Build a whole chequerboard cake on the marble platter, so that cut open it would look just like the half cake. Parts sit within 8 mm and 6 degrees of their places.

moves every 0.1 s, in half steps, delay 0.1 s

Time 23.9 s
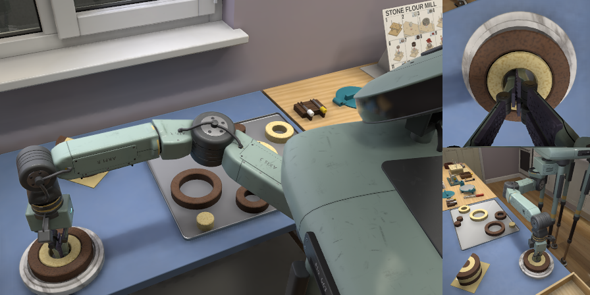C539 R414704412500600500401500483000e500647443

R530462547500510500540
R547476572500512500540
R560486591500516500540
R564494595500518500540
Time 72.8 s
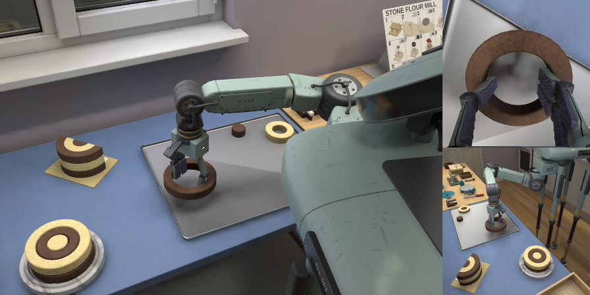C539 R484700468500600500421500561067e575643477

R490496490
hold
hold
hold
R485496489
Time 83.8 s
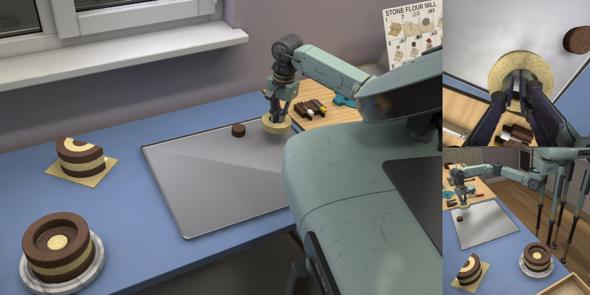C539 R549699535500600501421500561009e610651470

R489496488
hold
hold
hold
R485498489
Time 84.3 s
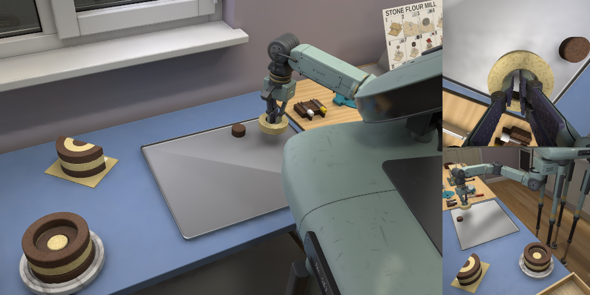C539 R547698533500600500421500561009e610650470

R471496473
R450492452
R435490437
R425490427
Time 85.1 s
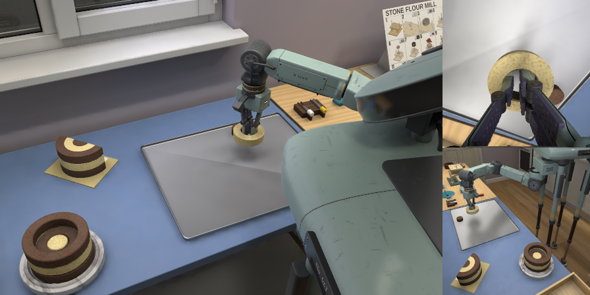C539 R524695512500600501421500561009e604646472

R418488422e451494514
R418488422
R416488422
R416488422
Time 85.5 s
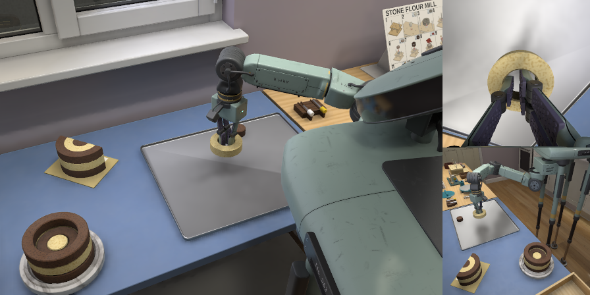C539 R507693496501600501421500561009e594644475

R416488420
R418488422
R418488422
R418488424
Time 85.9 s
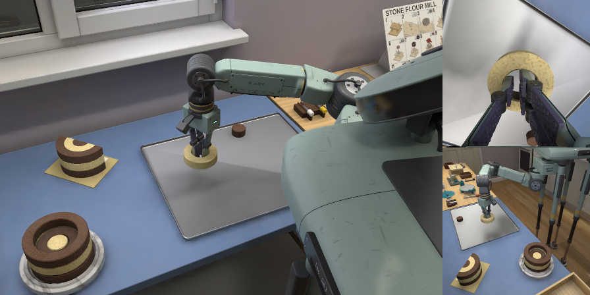C539 R490690480501600501421500561009e579641476

R418488422
R416488420
R416488420
R418488424
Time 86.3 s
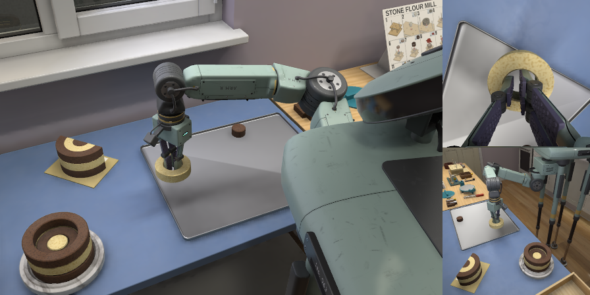C539 R473688464501600500421500561009e561637475

R420488424
R418488422
R416488420
R420488424
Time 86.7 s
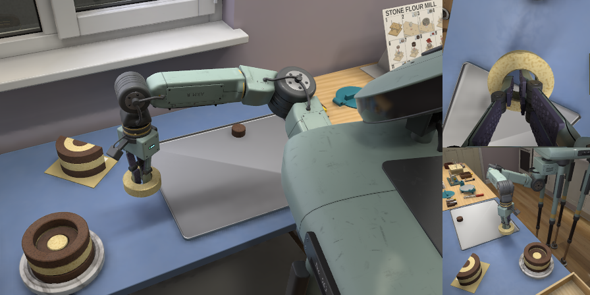C539 R455685448501600500421500561009e541635470

R418486420
R418488422
R416488420
R418490424
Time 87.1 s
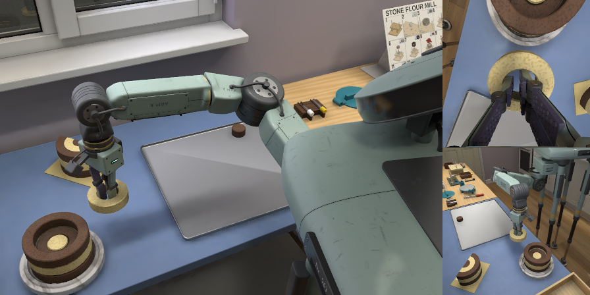C539 R438683431501600500421501561009e522634459

R421492426
R425500429
R435508439
R456516458
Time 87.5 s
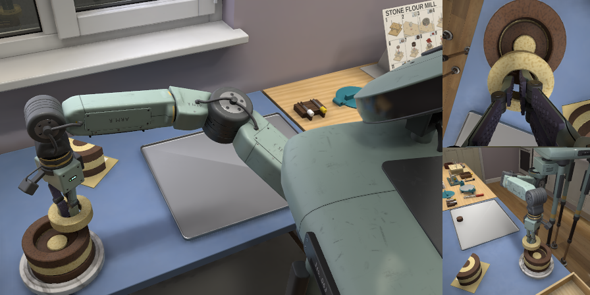C539 R421681416501600500421501561009e505635444

R475520477
hold
R498506500
hold
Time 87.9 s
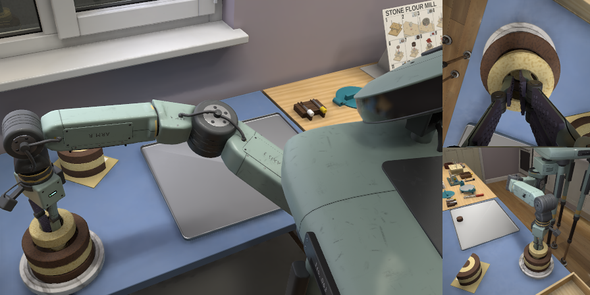C539 R415684410501600500421500561009e499638437

R500500500
hold
R500500500
R500510500
R500520502
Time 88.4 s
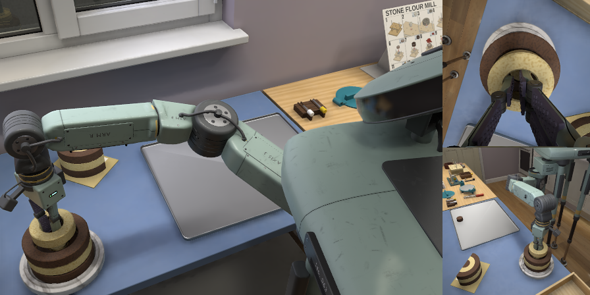C539 R415685410500600500421500561009e499638438

R500526502
R500526502
R500524500
R500524500
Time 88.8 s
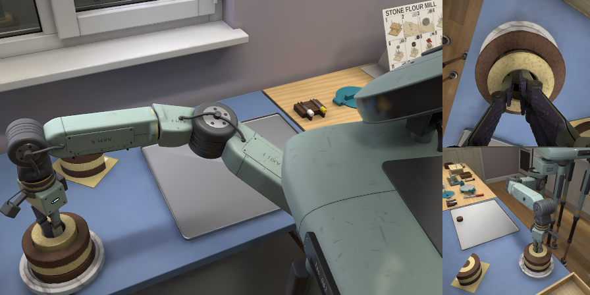C539 R415690410500600500421500561009e499640439

R500522500
R500518502
R500508500
R500502500
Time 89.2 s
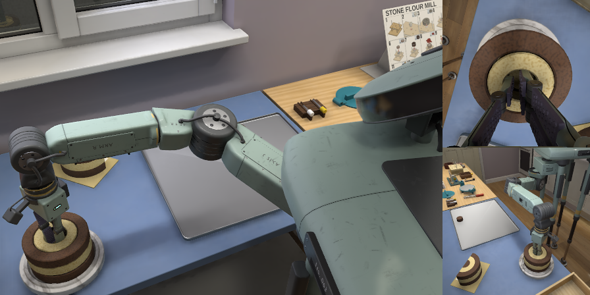C539 R415694410500600500421500561009e499642440

hold
hold
R500508500500500500495
R498512500500500500495
R498512500500500500495
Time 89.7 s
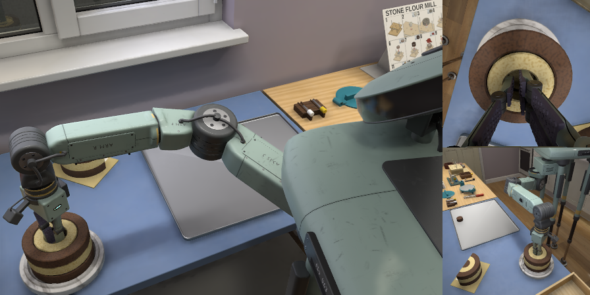C539 R415695410500600500421500561005e499643440

R498504500500500500495
hold
hold
hold
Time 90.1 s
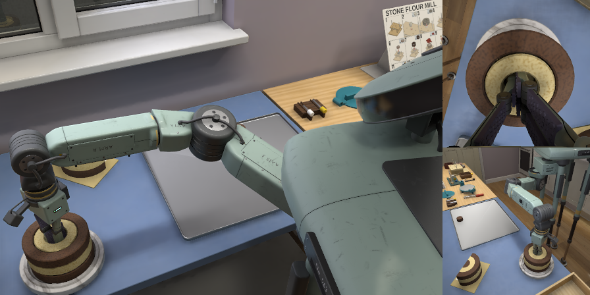C539 R414696410500600500421500561000e499643440

hold
R500482500
R502464502
R506448508
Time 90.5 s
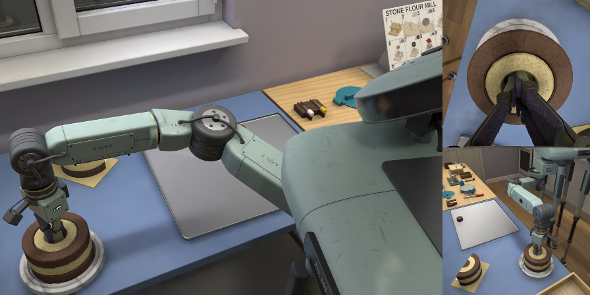C539 R414693410500600500421500561000e499642440

R515448519500500500540
R532464545500500500540
R551482566500500500540
R566494585498500500540
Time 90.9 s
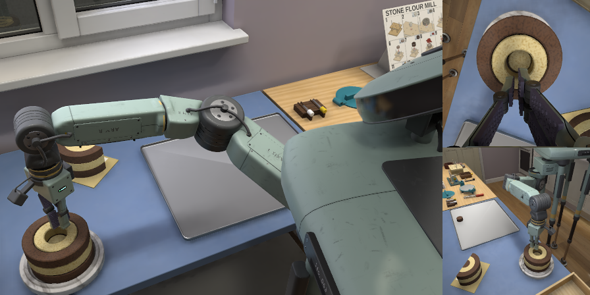C539 R419685416500600501421500561009e502638442

R570502589498500500540
R570506591500500500533
R570508593
R572508593
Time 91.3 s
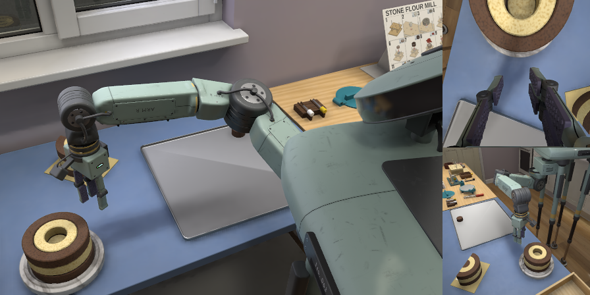C539 R434685434499600500421499561044e518636457

R572510591
R570510589
R568510589
R570510593
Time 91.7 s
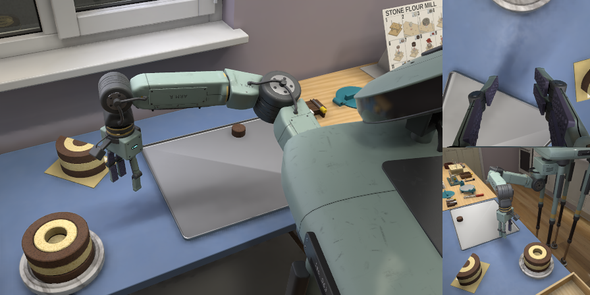C539 R449687453499600500421499561055e535637468

R570510591
R570510589
R570510589
R572510593
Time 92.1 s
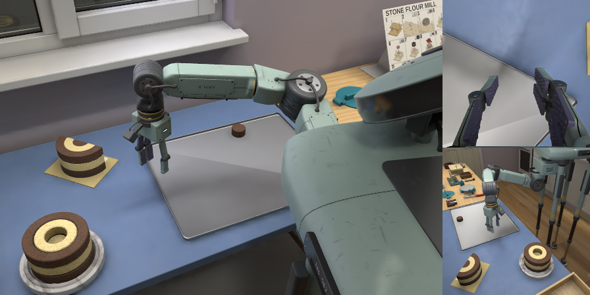C539 R464689472499600500421499561055e552639474

R568510589500500498500
R568510589
R568510589
R570510591
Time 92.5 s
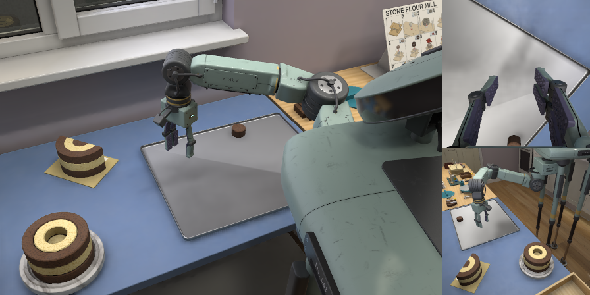C539 R479691491500600500421500561055e566641477

R572512591
R570510591
R570510591
R570510589
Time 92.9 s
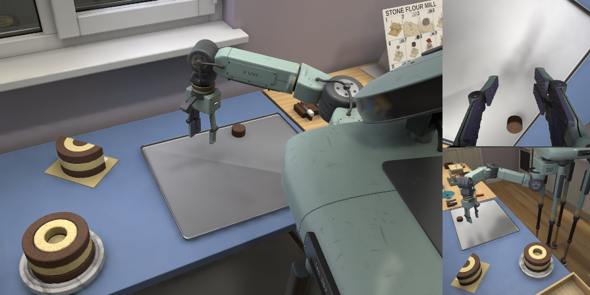C539 R495693512500600500421500561055e578645478

R570512589
R572512593
R570514591
R562518581
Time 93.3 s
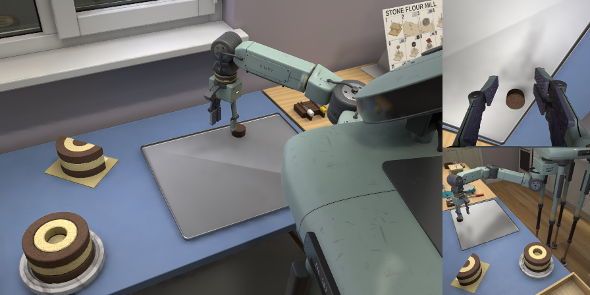C539 R508696528500600499421500561055e582647478

R555526572
R536528546
R517524523
R504512508
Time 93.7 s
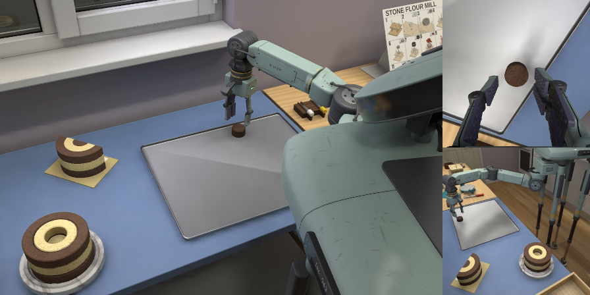C539 R519701541500600499421500561055e583650478

hold
R500500500
hold
R500502500
R498510498
R498518498
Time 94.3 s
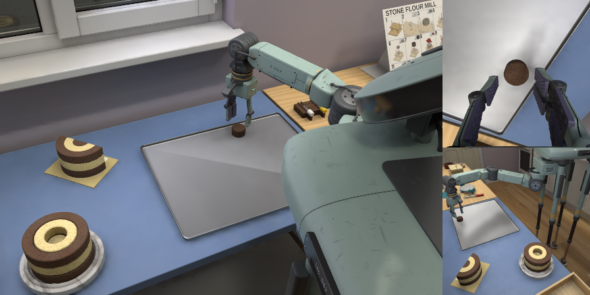C539 R519702541500600500421500561055e583651479

R500526500
R500528500
R500522500
R500514500
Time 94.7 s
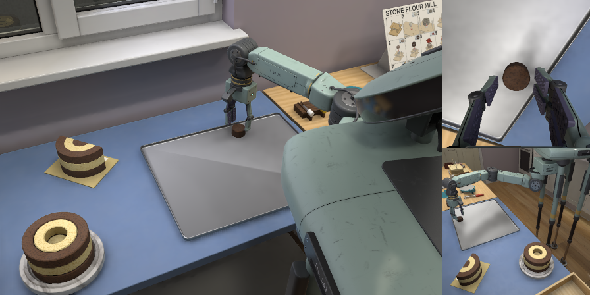C539 R519707541500600500421500561055e584653479

R500508500
R500504500
hold
R500498500500500500488
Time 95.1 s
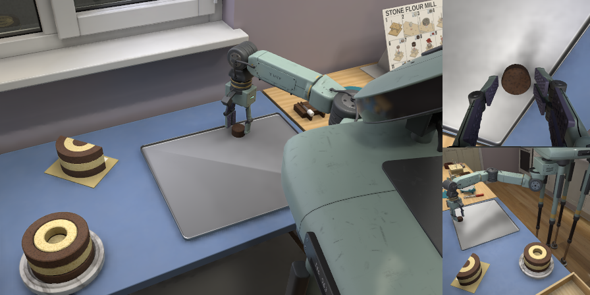C539 R519709541500600500421500561055e584654479

hold
R500500500
hold
hold
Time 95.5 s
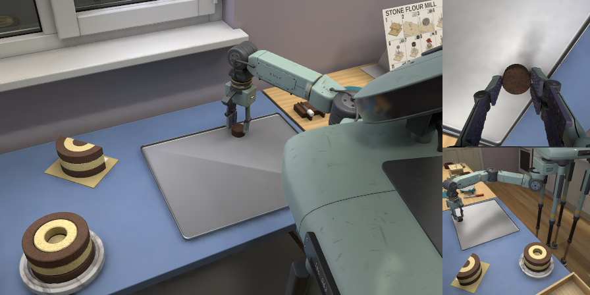C539 R519709541500600500421500561044e584654479

hold
hold
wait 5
R500486500
R500470500
